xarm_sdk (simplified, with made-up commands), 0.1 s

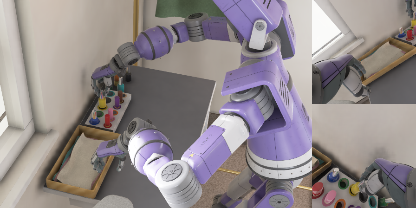R 606 -167 101, 0 0 -100, 100 0 0, 7, tips 15 35 124, 23 58 125, 6 56 125, -10 43 56. L 441 214 118, 1 0 -100, -100 0 -1, 42, tips 15 -18 124, 21 -75 125, 4 -75 125, -12 -76 122. Base. Camera 66 1254 1281, 17 -76 -63, -97 -25 4
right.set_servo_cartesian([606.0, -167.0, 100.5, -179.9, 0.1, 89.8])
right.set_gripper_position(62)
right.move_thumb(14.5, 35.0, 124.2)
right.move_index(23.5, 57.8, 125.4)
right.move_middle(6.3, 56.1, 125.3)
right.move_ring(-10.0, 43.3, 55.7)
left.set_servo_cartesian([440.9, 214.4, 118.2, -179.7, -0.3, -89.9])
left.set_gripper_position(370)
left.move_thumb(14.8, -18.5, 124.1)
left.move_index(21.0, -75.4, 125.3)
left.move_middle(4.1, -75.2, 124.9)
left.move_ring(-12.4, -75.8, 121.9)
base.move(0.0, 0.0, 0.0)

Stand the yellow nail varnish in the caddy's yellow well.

right.set_servo_cartesian([605.6, -166.6, 100.9, -179.9, 0.0, 89.9])
right.set_gripper_position(0)
right.move_thumb(14.4, 45.2, 121.1)
right.move_index(22.1, 51.2, 123.2)
right.move_middle(5.9, 51.9, 123.0)
right.move_ring(-10.0, 43.4, 55.8)
left.set_servo_cartesian([440.9, 214.6, 118.4, -179.7, -0.3, -89.9])
left.set_gripper_position(372)
left.move_thumb(15.2, -18.2, 124.8)
left.move_index(21.0, -75.5, 126.1)
left.move_middle(4.0, -75.0, 124.9)
left.move_ring(-12.3, -75.3, 121.8)
base.move(0.0, 0.1, 0.0)
